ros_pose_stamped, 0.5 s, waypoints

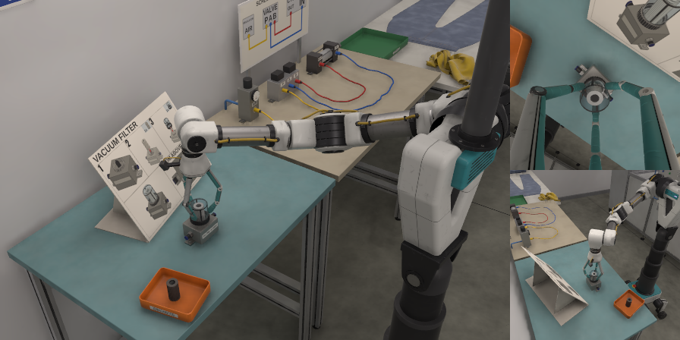R 632 158 86, 0 1 -100, 38 -92 0, 45, tips 0 -29 199, 25 15 200, -24 15 199. Camera -332 882 1079, 58 -57 -58, -72 -70 -3
pose: {position: {x: 0.6316, y: 0.1578, z: 0.0858}, orientation: {x: -0.981, y: -0.194, z: -0.002, w: 0.003}}
gripper: {position: 0.0450}
thumb: {thumb_x: 0.0000, thumb_y: -0.0294, thumb_z: 0.1986}
index: {index_x: 0.0252, index_y: 0.0147, index_z: 0.1996}
middle: {middle_x: -0.0235, middle_y: 0.0152, middle_z: 0.1989}

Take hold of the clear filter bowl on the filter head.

pose: {position: {x: 0.6304, y: 0.1583, z: 0.0867}, orientation: {x: -1.000, y: 0.031, z: -0.002, w: 0.002}}
gripper: {position: 0.0494}
thumb: {thumb_x: 0.0000, thumb_y: -0.0318, thumb_z: 0.1989}
index: {index_x: 0.0269, index_y: 0.0159, index_z: 0.1998}
middle: {middle_x: -0.0260, middle_y: 0.0164, middle_z: 0.1991}
